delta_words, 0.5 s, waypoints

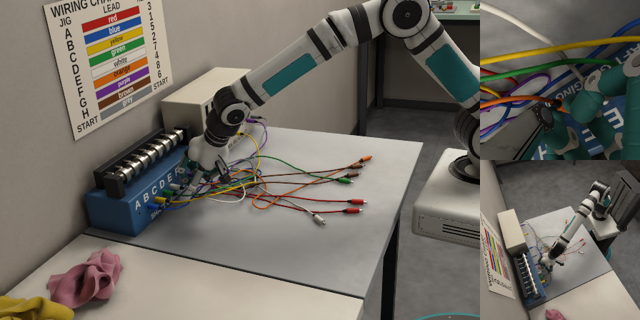R -164 615 1168, -45 86 24, -76 -51 40, 18, tips 0 28 100, 26 -8 108, 11 3 140, -11 5 141, -26 -9 108. Camera 666, -3 43 90, 100 8 0

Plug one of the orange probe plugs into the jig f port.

R left 9 down 1 away 4 tipaway 1 cw 1 tipleft 2 close 14t500500500i500500500m482497490r517496491l500500501
